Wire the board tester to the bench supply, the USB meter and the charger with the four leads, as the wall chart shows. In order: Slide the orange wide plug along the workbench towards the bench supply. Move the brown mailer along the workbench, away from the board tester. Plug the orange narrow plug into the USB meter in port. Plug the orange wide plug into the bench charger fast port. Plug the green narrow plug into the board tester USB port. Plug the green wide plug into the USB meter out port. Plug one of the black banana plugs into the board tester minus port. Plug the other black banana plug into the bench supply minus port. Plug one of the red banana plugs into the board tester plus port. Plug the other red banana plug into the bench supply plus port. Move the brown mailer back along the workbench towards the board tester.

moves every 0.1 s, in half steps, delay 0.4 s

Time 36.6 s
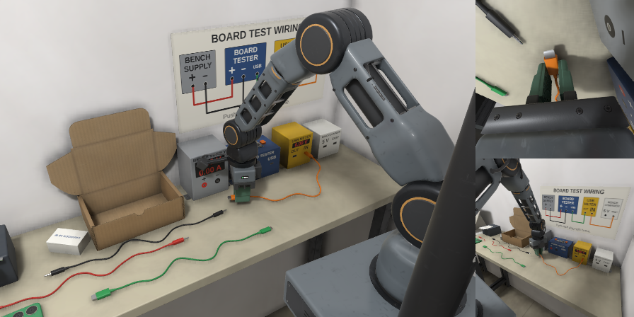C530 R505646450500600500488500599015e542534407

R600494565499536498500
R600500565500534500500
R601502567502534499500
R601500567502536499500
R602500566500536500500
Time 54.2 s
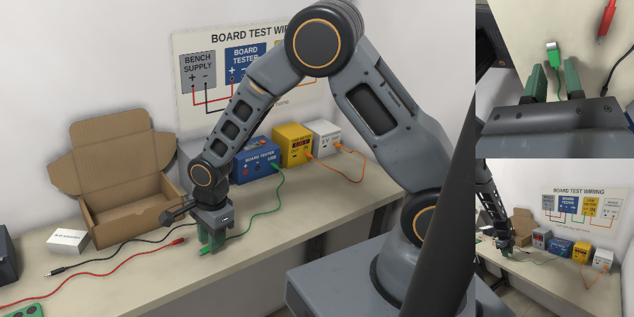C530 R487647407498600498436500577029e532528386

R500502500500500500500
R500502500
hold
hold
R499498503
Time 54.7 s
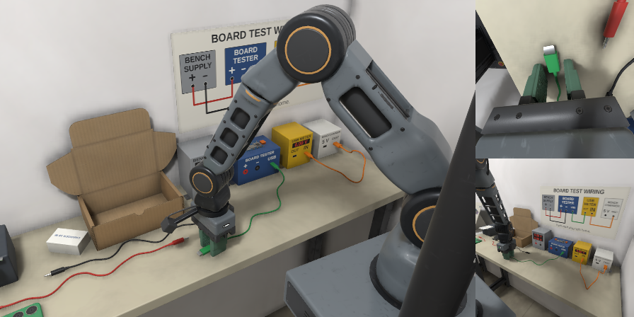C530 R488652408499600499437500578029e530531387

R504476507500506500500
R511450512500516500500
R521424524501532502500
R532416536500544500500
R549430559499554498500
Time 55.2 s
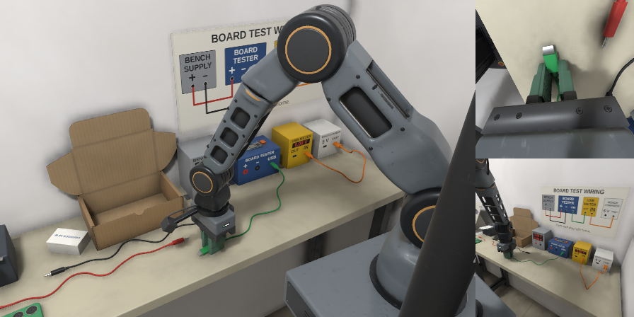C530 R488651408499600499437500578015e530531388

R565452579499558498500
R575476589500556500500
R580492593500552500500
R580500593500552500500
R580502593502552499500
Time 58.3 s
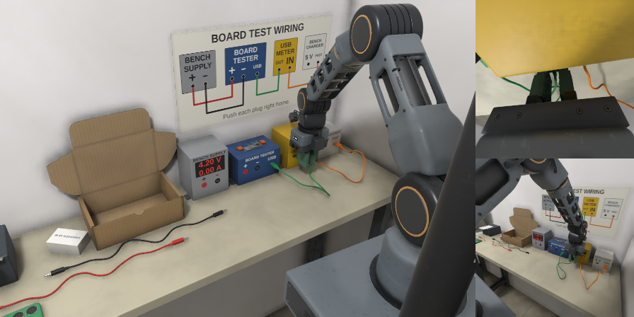C530 R551641483499600502586500550015e566534421

R490500517
R487500521
hold
R492500510
hold
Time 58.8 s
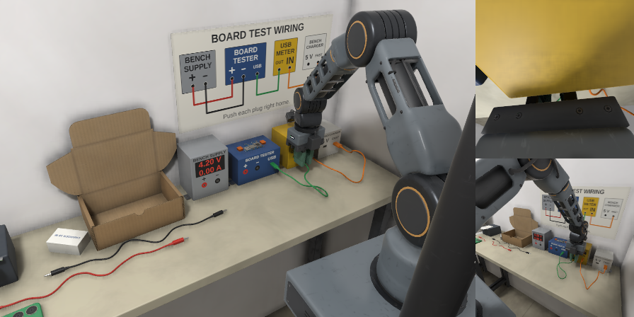C530 R549642486499600501586500550015e565537423

hold
R498500504
R501500497504498502500
hold
R501498497
hold
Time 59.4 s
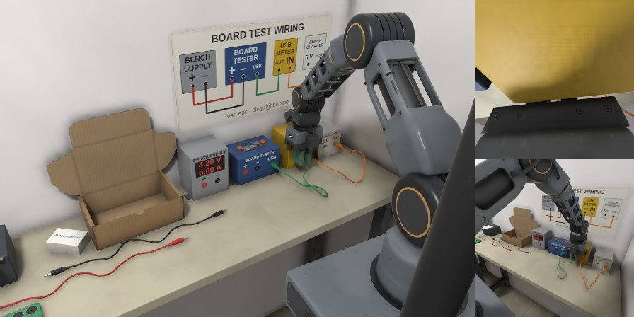C530 R548642487500600501586500550015e564538424

R501498497
R500500500500500500500
hold
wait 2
R500500500500500500510
hold
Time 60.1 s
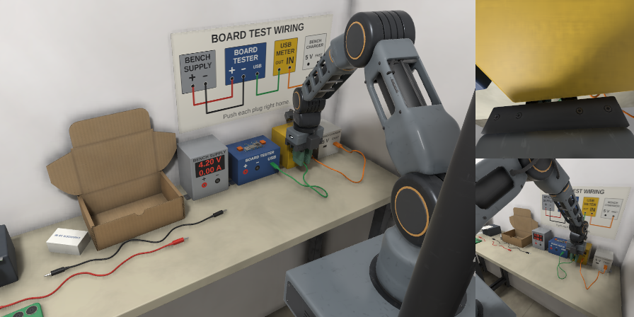C530 R549642487499600502586500551015e565538423

hold
hold
R501498497
R498480489500502500500
R492458481500508500500
R468460466498524501500
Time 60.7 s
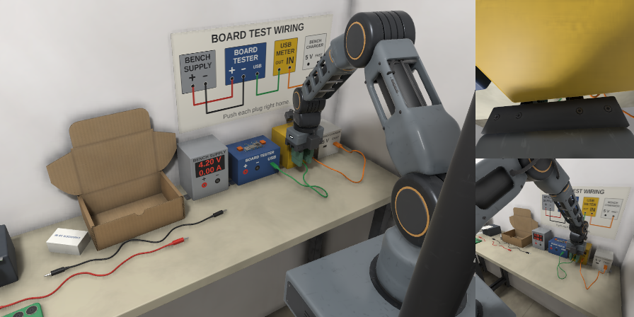C530 R549642487499600502586500551025e565538423

R436476452498542501500
R417492438499550498500
R410496428499552498497
R410498423498554501500
R410500423498554501500
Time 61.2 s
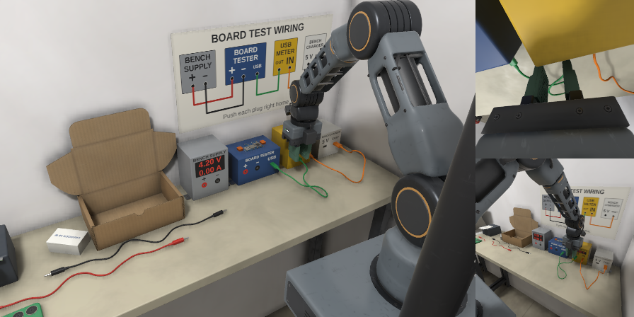C530 R544635481499600502592500539025e564532418

R410502423498552501500
R407500423498552501500
R410500423498554501500
R411502425498554501500
R420510431499550503500
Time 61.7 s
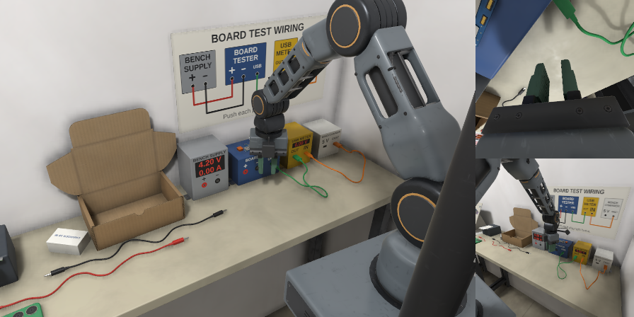C530 R519635461501600501599499489022e553528408

R435518443499542503500
R454520461498534501500
R470520477498524501500
R479526483498520501500
R479532483499522503500
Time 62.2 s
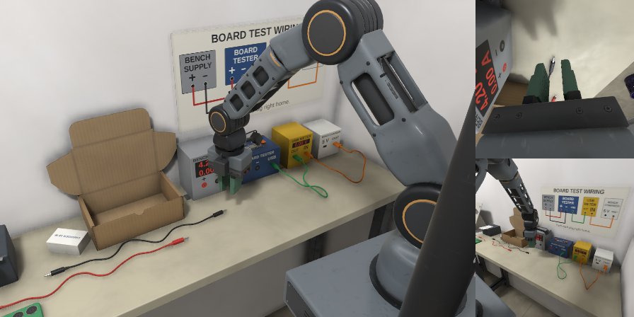C530 R495636441501600501583500444022e542528399

R484534487501524502500
R490530492500524500500
R496518498498514501500
R500506500
R502500499500502500500
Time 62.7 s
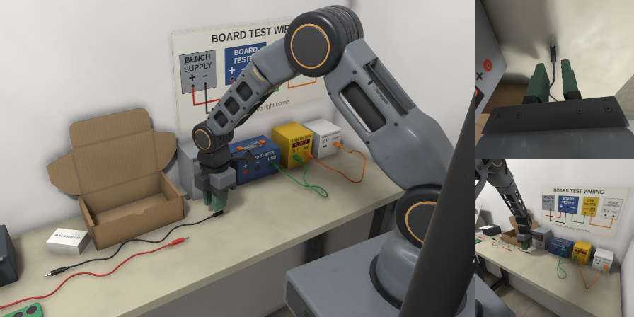C530 R487643435500600500567500426022e535532398

R500500500
hold
R500500500500498500494
R499508503500500500500
R498520504500502500500
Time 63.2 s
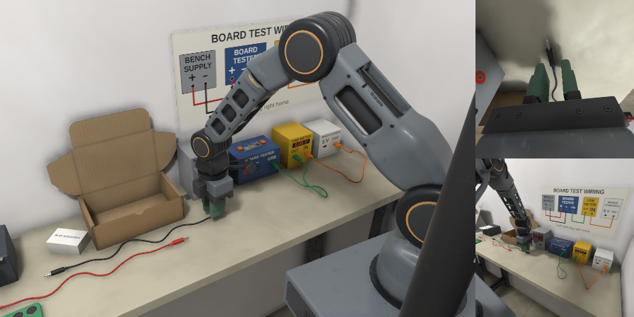C530 R487647434500600500560500420022e533535399

R498524504
R500522500
R502512499
R500504500500500500484
hold
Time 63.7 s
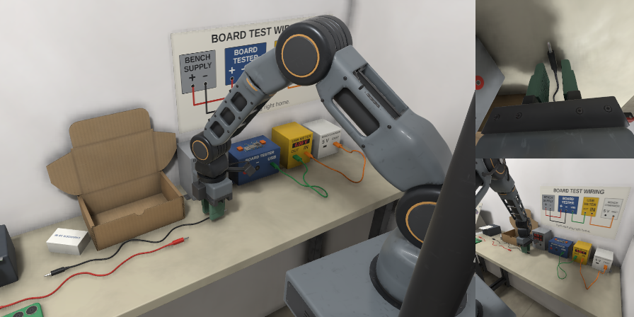C530 R486650435500600500559500420022e532536400

hold
hold
R500500500
R505480504500496500500
R510454508500492500500
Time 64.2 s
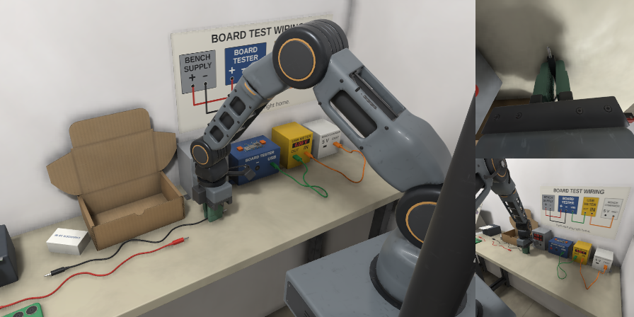C530 R486652435500600500559500419008e530538401

R523430516500482500500
R535414527500472500500
R557416538500468500500
R578428544500466500500
R590446548499464498500
R596458549501466497500
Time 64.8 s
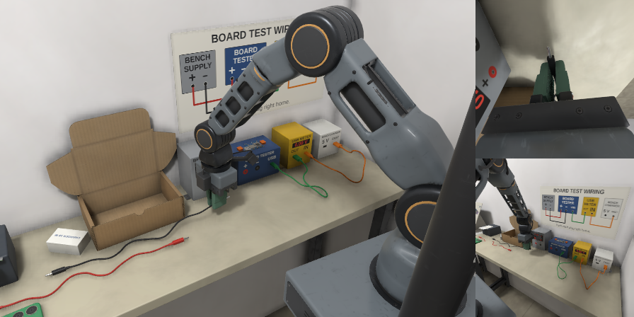C530 R490640437500600500567500426008e535533399

R598466549502468499500
R603466549500468500500
R604468550499468498500
R602468552501466497500
R601468550501466497500
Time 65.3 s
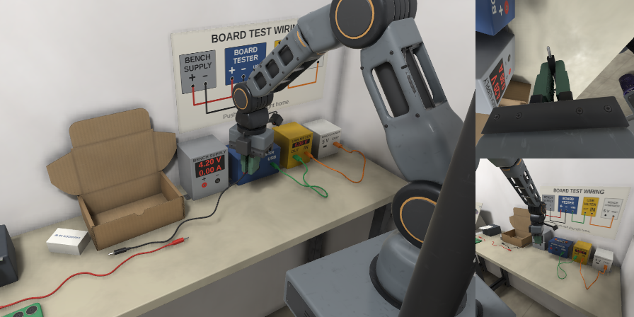C530 R512624450500600500587501451008e552521397

R597470548502466499500
R557490534502458499500
R498516516501452497500
R445538496501456497500
R413550482500462500500
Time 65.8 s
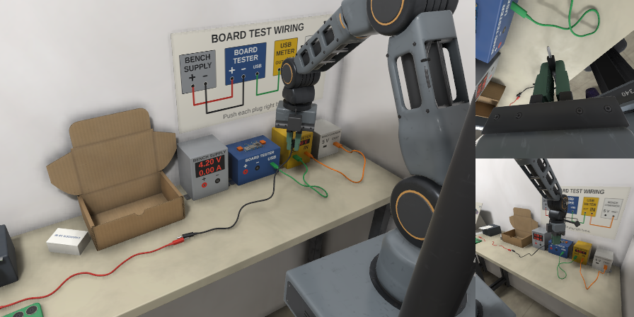C530 R540615463500600500598500481008e565517398

R403556474500464500500
R406560474500466500500
R437568492499466503500
R478574510499464503500
R505562518501472502500
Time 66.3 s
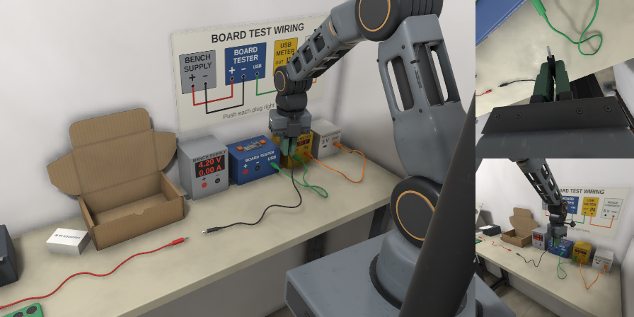C530 R532622463501600500598499521008e562520402

R514542517501482502500
R512520511
R505506504500498500500
hold
hold
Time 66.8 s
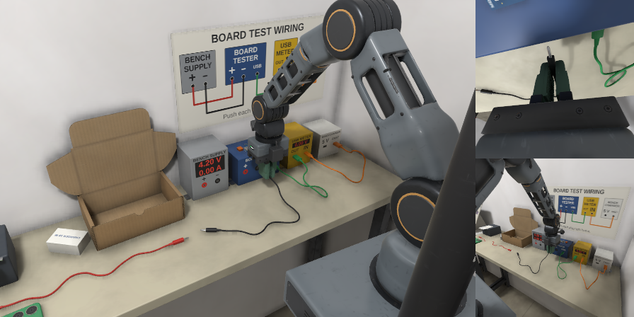C530 R522640464500600500587500549008e552530410

R497504509
R492510517
R491508516
R492502510
R492498510
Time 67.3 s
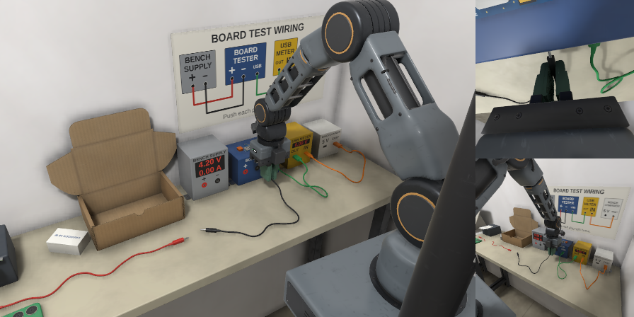C530 R523641465500600500586500551008e552531412

R492500513
R491500516
R490500517
R490500517
R489500519
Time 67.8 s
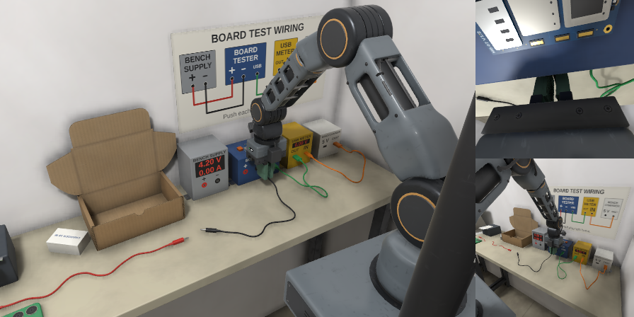C530 R521642468500600500586500551008e551534414

hold
R493500512
hold
hold
R498500504
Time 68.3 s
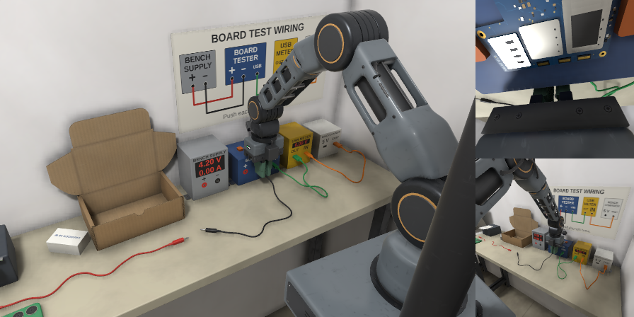C530 R519642471501600499586500551008e550537416

R502500499
R502500496
hold
hold
R500500500
hold
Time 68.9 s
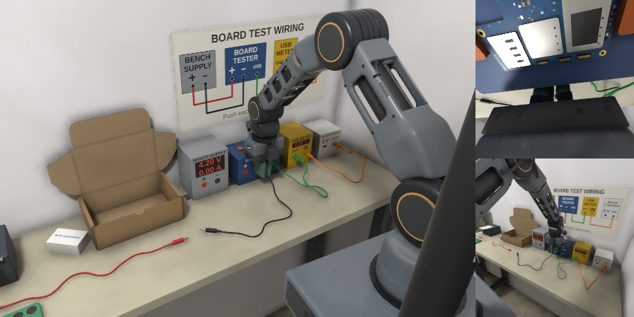C530 R519642471500600500586500551008e550536416

hold
hold
R500500500500500500510
hold
hold
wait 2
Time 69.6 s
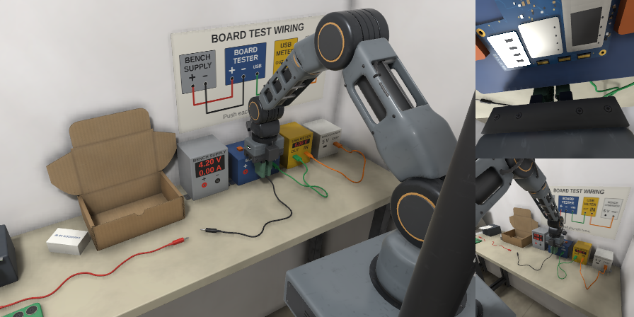C530 R519642471500600500586500551008e550536416

hold
R502488496
R503464491
R502448484500496500500
R493452478500492500500
R485464474500488500500
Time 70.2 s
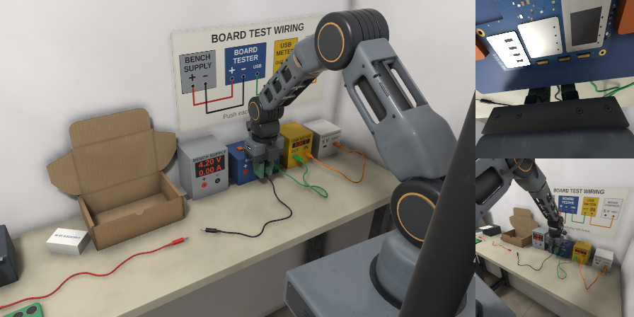C530 R519642471500600500586500551018e550536416

R482480473500486500500
R476492465500482500500
R465496449503476501500
R455496426503468501503
R446498409502462503500
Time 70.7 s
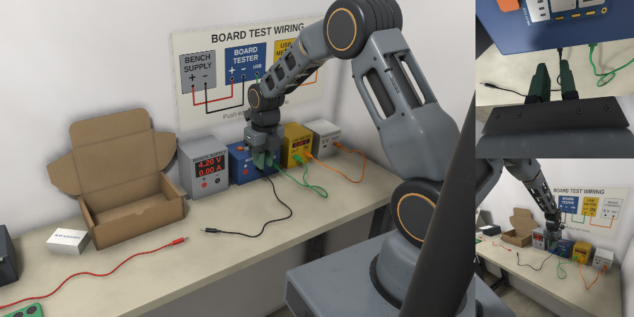C530 R518632466500600500583500555018e552529409

R442500399502458503500
R442502397502458503500
R446508402499458503500
R454520418499462503500
R464530440499468503500
